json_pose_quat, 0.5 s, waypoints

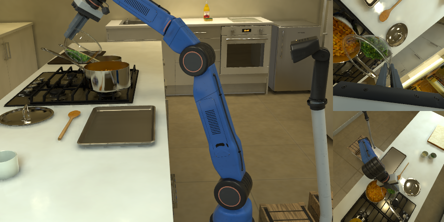R 959 -320 311, 65 -4 -76, 58 66 47, 11. Camera 573 1334 546, -2 -94 -34, -100 2 -2
{"arm": {"position": [0.959, -0.320, 0.311], "rotation": [0.323, 0.391, 0.853, 0.127], "gripper": 0.011}}

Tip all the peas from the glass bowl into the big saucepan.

{"arm": {"position": [0.958, -0.320, 0.311], "rotation": [0.320, 0.391, 0.854, 0.124], "gripper": 0.001}}
